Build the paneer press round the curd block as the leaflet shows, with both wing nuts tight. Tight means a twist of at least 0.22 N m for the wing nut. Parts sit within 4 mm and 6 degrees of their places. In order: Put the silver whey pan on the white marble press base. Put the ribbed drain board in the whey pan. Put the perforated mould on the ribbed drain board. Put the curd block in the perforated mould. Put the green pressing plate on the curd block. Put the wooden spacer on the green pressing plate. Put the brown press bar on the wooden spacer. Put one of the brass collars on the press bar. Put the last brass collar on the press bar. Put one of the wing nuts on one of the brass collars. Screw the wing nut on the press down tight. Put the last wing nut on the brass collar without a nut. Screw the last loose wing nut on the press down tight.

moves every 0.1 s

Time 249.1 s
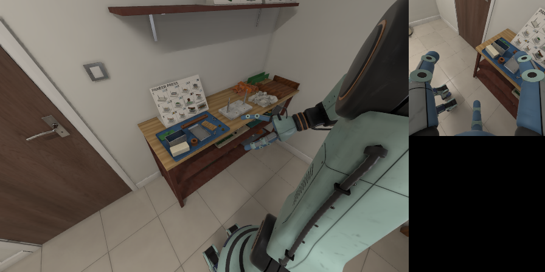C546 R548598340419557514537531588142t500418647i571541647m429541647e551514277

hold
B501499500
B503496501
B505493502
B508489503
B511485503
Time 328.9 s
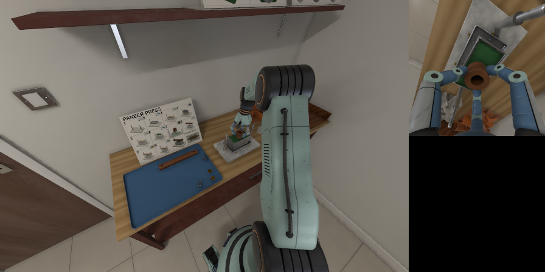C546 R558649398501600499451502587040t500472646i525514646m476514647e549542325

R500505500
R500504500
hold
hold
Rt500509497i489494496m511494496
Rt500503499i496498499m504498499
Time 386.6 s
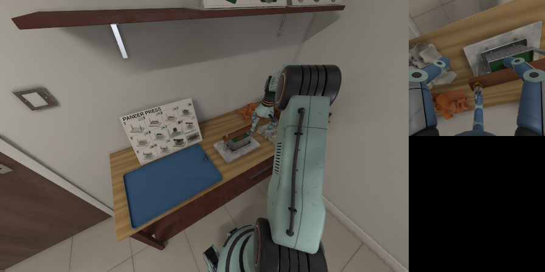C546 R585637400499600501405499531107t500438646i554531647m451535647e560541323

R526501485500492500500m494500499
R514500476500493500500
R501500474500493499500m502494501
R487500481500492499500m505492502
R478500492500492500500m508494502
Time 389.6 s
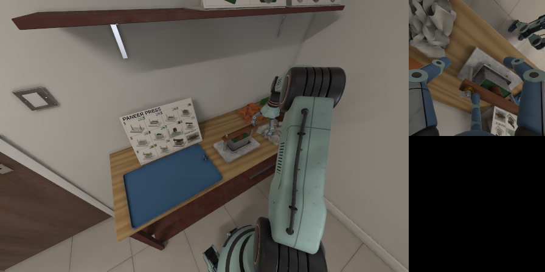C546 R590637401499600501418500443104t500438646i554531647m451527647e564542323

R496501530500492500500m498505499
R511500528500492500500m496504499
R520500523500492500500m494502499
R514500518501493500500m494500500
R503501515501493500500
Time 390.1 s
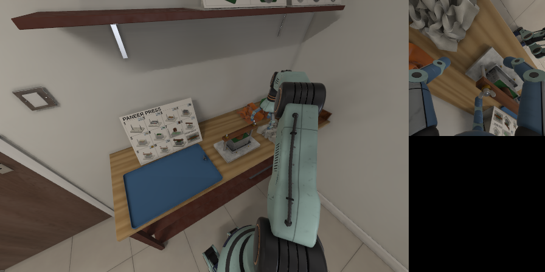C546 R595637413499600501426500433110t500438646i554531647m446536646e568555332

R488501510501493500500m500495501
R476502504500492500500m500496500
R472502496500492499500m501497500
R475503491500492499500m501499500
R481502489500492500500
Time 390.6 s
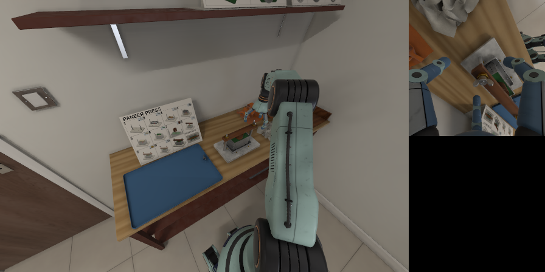C546 R583639413500600501438501421108t500438646i554531647m446531646e562553332

R487502490500493501500
R494501494500496501500
R498500498
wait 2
R500501500500498499500t500512500i490495500m511494500
R501501501500497499500
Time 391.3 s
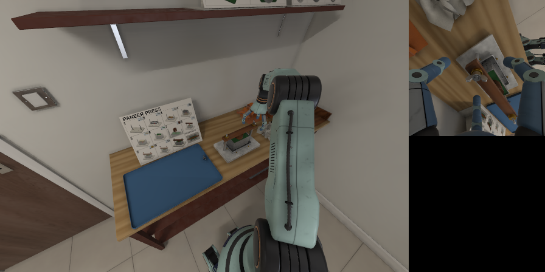C546 R580639411500600501444501417105t500440647i552530647m448530646e560549330

Ri490495500m511494500
Rt500505500i490494500m511494500
Rt500503500i490494500m510494500
Rt500504500i490494500m510494500
Rt500511500i490494500m510494500
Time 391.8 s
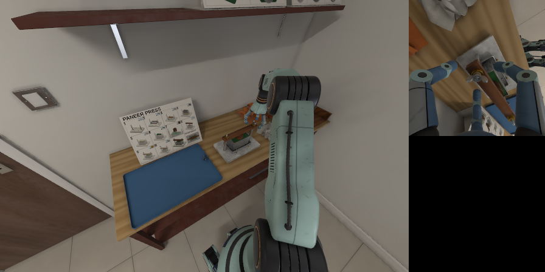C546 R581639411500600501445501417072t500452647i537521647m464521646e560550330

Rt500512500i489494500m510494500
Rt500512500i489493500m510494500
Rt500512500i489493500m510494500
Rt500512500i493496500m509495500
Rt500512500i495497499m504497500
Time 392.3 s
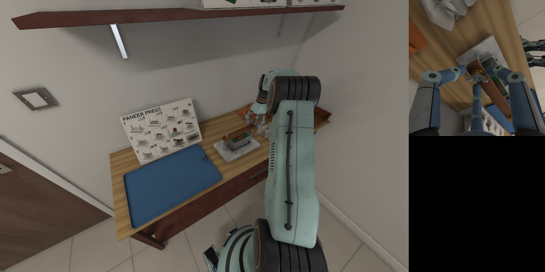C546 R581639411500600501445501417037t500470647i522512647m478513647e560550330

Rt500501500
Rt500506498i488493496m510494496
Rt500503500i498499500m502499500
Rt500508498i493496497m508496497
Rt500513495i488493493m513493493
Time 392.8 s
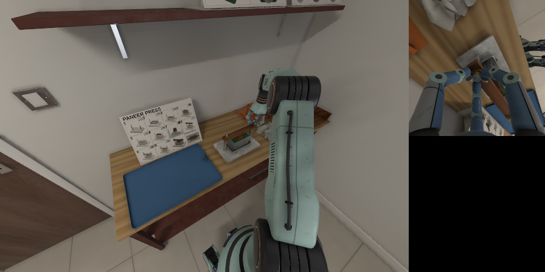C546 R581639411500600501445501417021t500479646i515509645m485509645e560550330

Rt500520491i478488486m522487486
Rt500517491i478488486m522487485
R500500500t500511495i482491490m519490488
R499500500500503500500
R499500500500517500500t500513493i480490487m522489485
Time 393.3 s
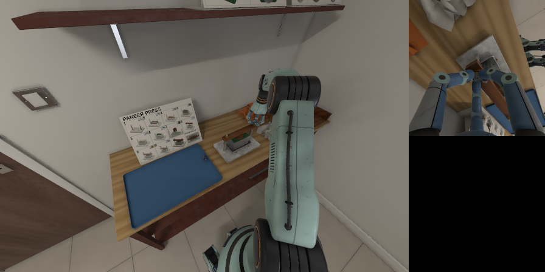C546 R581639411500600501444501417011t500486643i512505643m487506644e560550330

R500500500500532500500t500510495i484493490m518491489
R500500500500540500500i482495490
R500500500500541500500i481497490m516491490
R500500500500538500500m516490490
R500500500500535500500
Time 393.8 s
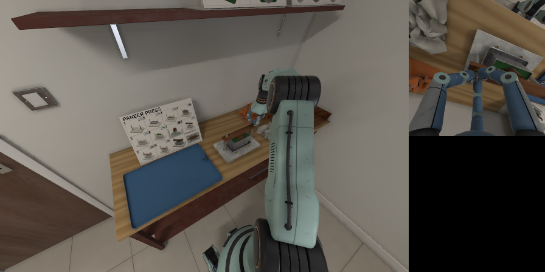C546 R581639411500600501404501472011t500487643i514502644m489508644e560550330

R500500500500532500500t500509495i480499489m515488489
R499500500500529500500t500509495i478500489m516485488
R499500500500527500500t500511494i475501487m518483485
R499500500500526500500t500513492i472501484m520480482
R499500501500526500500t500514492i471501484m521479481
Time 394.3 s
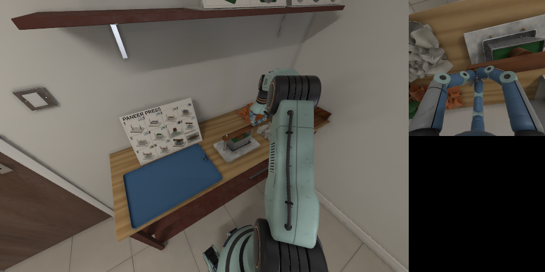C546 R581639411500600501403500526010t500488643i513499642m490510644e560549330

R499500501500526501500i471502484
R499499501500525501500i471505484m521478480
R500499501499525500500i471507485m520477481
R499499502499519500500i471509485m519476481
R499499502500513500500t501512493i470510486m518474481
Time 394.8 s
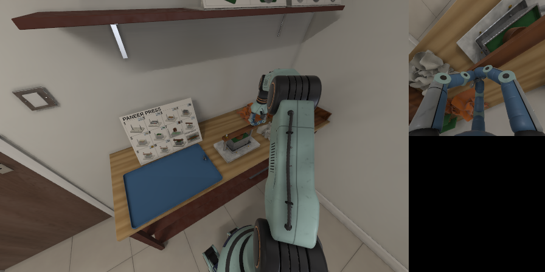C546 R581639411500600501423499564010t500489642i512496641m491512643e560549330

R499499502500510500500t501512493i470512486m517473481
R500500501500498500500
Rt501512493i470513486m517472480
R500500501
Rt501512493i471513486m517471480
hold
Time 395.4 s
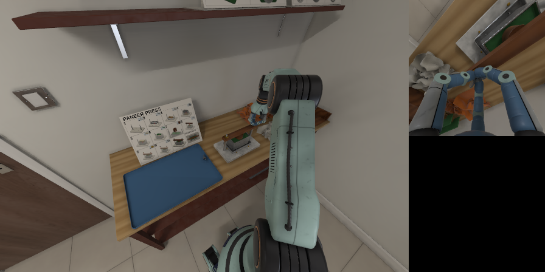C546 R581639411500600502424498565009t500489643i512496641m490511644e560549330

R500500501499499500500t501509495i479508491m516480485
R500500501499492500500t500503499i494501498m504494497
R500500501499485500500t500499500i501500500m499501500
R500500501499483500500t500497500i502501500m497502500
R500501500500483500500t500495500i505504500m496502500
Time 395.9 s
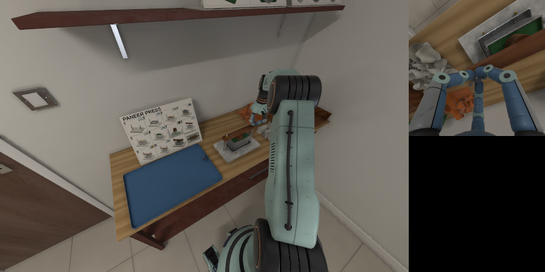C546 R581639411500600501413499550014t500486643i514497642m488512644e560549330

R500501500500486500500t500482502i516513503m485506502
R500500500500490500500t500481503i517519504m485505502
Rt500487502i511515504m488503502
Rt500495501m494501501
Rt500499501m497500501
Ri500502501
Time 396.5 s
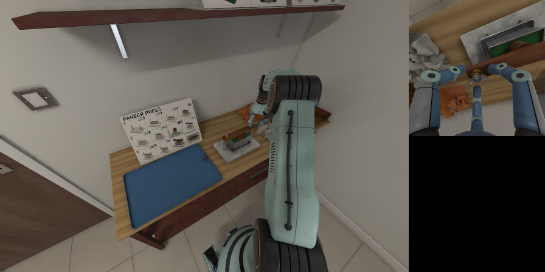C546 R581640411500600502407499536049t500467647i529516646m472517647e560549330

hold
hold
R501488499
R502477496500501500500
R509474484500507500500
R516478469499515500500
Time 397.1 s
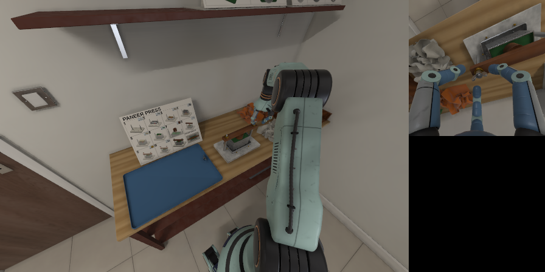C546 R584631406500600502410499543050t500467647i529517647m472517647e560544326

R516487456499521500500
R509496448499525500500
R490500448499526500500
R470500453499525500500
R456500460499523500500
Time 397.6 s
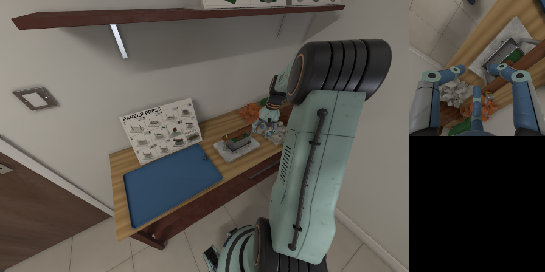C546 R579629380500600502438499579050t500467647i529517647m472516647e556527307

R451500466499521500500
R449500468499520501500
R449500469499520501500
R449501470500520501500
R449503472501522501500
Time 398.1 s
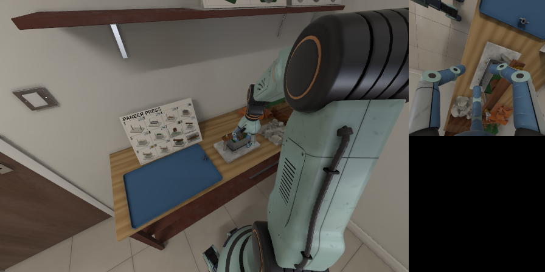C546 R551629363500600502474498596050t500467647i529517647m472516647e544518291

R451507479504524503500
R454511487507526504500
R462515498509527506500
R468518507510528507500
R472518512508528507500
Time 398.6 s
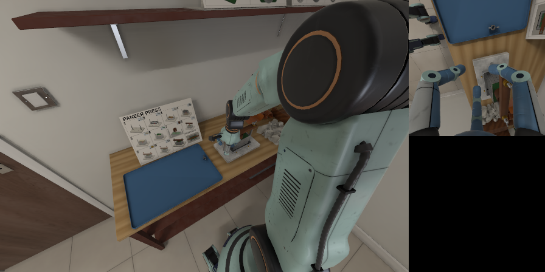C546 R529636360496598517525484596050t500467647i529517647m472516647e540516284

R471518513505528508500
R470520514501529508500
R470522514497529507500
R471527514493528505500
R472532514491528503500
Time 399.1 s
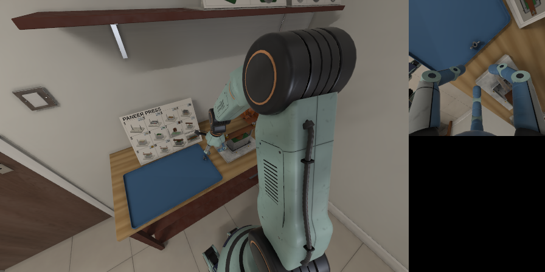C546 R514649367496599515572493569050t500467647i529517647m472516647e533523298

R474535513490526501500
R477534511490523500500
R482527509492518499500
R487519506495513499500
R494510503497507500500
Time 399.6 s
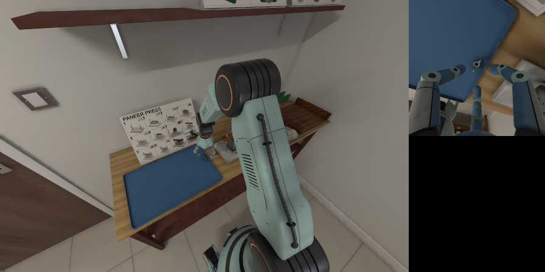C546 R504664371500600501592500540050t500467647i529517647m472516647e524537315

R498503500499502500500
hold
hold
hold
R500503501t500512500i490494500m510494500
R500507501
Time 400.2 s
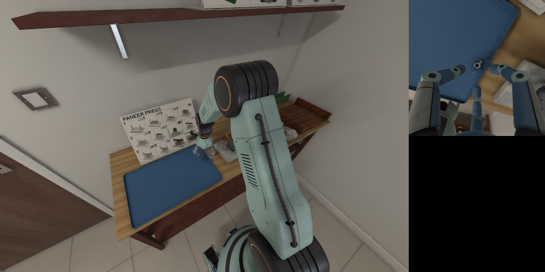C546 R503665372500600500592500539046t500469647i527516647m473516647e524538316

R500508501t500508500i492496500m507496500
R500508501t500504499i494497498m506496498
R500508501t500502500i497498500m502498500
R500508501t500503499i496497499m504497499
R500508501t500506498i493496497m507496497
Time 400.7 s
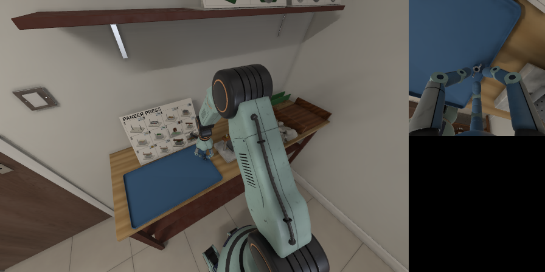C546 R503669372500600500592500539024t500480646i518510646m482510646e523540318

R500510500501500501500t500500501i500500501m500501500
R500513500t500498501i502501501m498501501
R500515500
R500514500m498501501
R500511500
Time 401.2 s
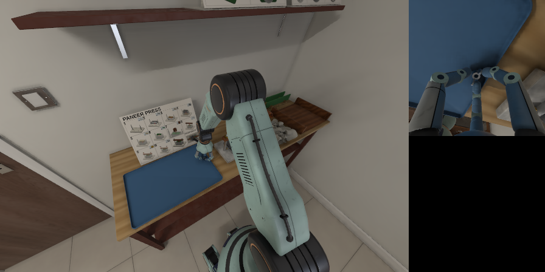C546 R503676372499600501592501540024t500479647i517510647m483510646e522544321

R500505500
R500502500
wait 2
Rt500505500i496498500m504498500
hold
Rt500505500
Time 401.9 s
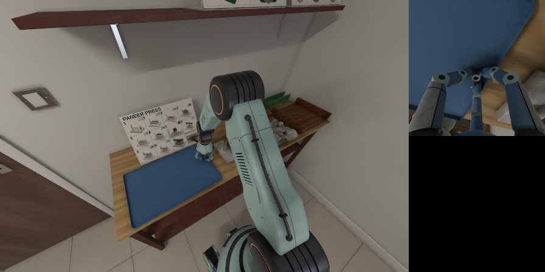C546 R503677372499600501592501540019t500483647i515509646m485509646e521545322

Rt500505500i496498500m504498500
Rt500500499i496498500
Rt500499500i496497500m504497500
Rt500503499i498498499m503498499
Rt500508497i496497497m506497497
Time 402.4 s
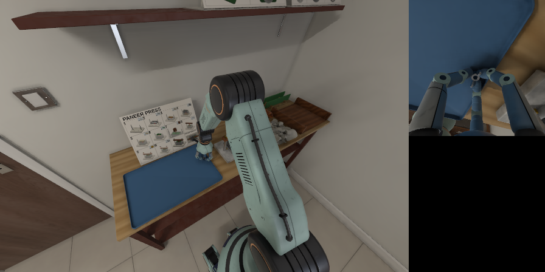C546 R503677373499600501592501539014t500483647i512507647m487507647e521545322

Rt500512495i492495494m509495494
Rm509494494
Ri492495495m509493494
Rm509492495
hold
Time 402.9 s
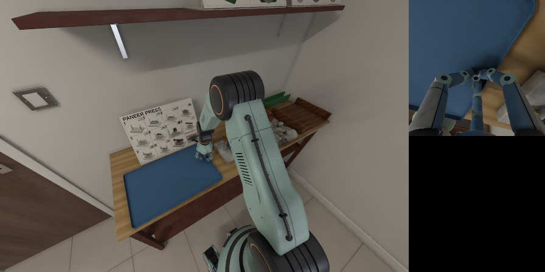C546 R503677372498600501592501540012t500485646i511506645m488508646e521545322

hold
hold
R501500500
R500491500
R500481501500497499500t500508497i494496497m507492496
R499474505500488499500t500507497i496497498m505493496
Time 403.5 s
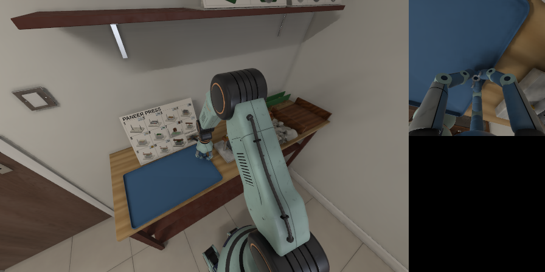C546 R503673372499600501591500541012t500485646i511506645m488508646e522542320

R498471510500478500500
R497473513500473500500m506493496
R496476514500470499500t500508496i495496497m507492495
R496477514500469499500t500509496i493496497m508491495
R496477514500469500500t500510496
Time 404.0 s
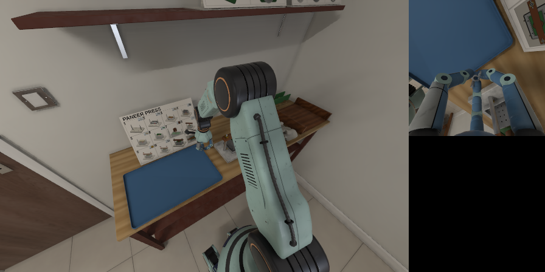C546 R502659379500600501559499581012t500485646i511506645m487507646e524538316

R497478514499470500500i493495497
R497477515499469500500
R497477515500469500500i494495496m509491494
R497477514500469499500
R497478514500469499500
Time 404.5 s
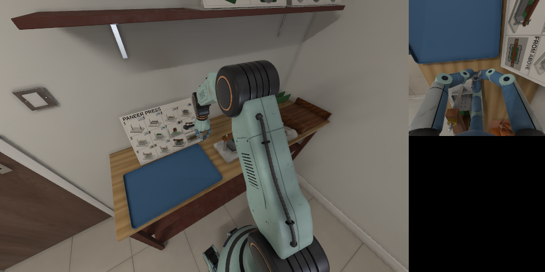C546 R500646387500600501505499600012t500485647i510506646m487507646e524538316

R497479515500469500500
R501480515500468500500
R504482514500468500500
R508486513500469500500
R512489514500469500500i495495497
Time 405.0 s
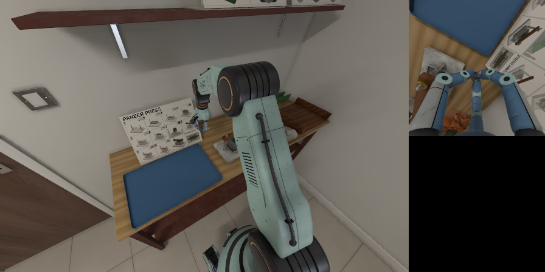C546 R501636395500600501448499585012t500485647i510506645m487507646e526539318

R518492514500469499500
R521495513500469499500
R524497512499469500500
R527499510499469500500
R529500506500469500500
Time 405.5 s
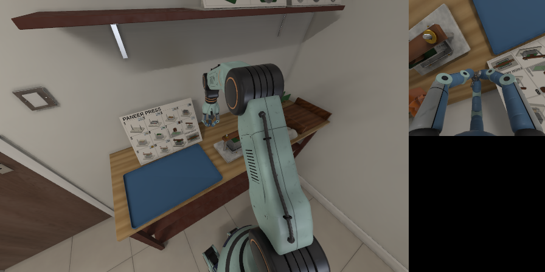C546 R513633401500600500409500541012t500485647i510506645m487507646e531541321

R529500499500469500500
R529500490500469499500
R528500482500469499500t499510495i496496498
R526499473500470500500
R525500466500472500500
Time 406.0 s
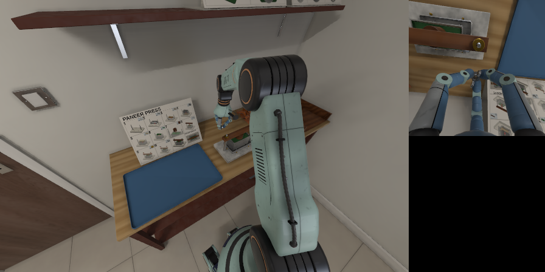C546 R529633395500600501401500484012t500485647i511506646m487507646e537534315

R519500469500479499500
R513500477499485499500
R507500488499492500500
hold
hold
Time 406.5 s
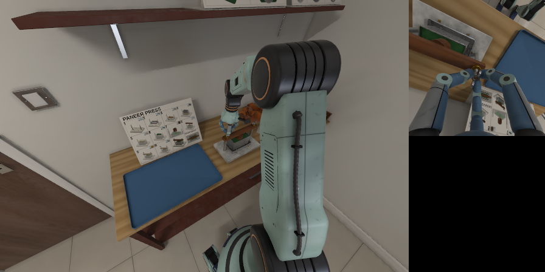C546 R535633384500600501408501461012t500485647i511506646m487507646e539528308

hold
hold
R499501500500500498500
R498502500501500496500
R498503500
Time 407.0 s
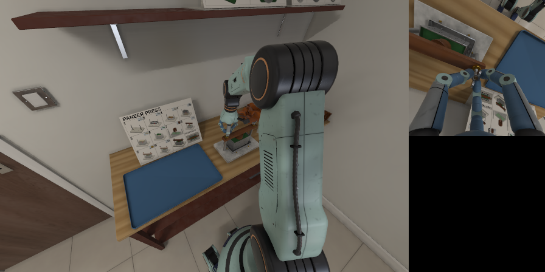C546 R535634384503600501408504461012t500485647i511506646m487507646e538528308

R499504500
R500506500500500499500
R500506500t499511495i497496498m508491495
R500506500
R500506500
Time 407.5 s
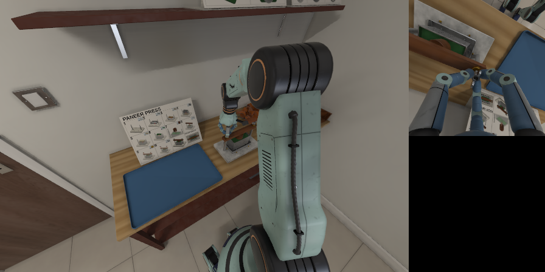C546 R535636384505600501408505461012t500485647i511506646m487507646e538529309

R500505500
R500505500
R500506500501505500500
R500500500500500500500
hold
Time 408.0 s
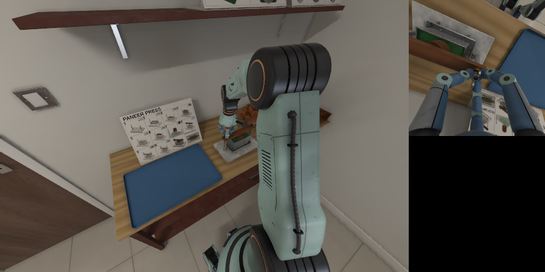C546 R535637385505600502408505462012t500485647i511506646m488507646e538529309

hold
hold
hold
hold
R500500501501523500500
R500501501502546500500
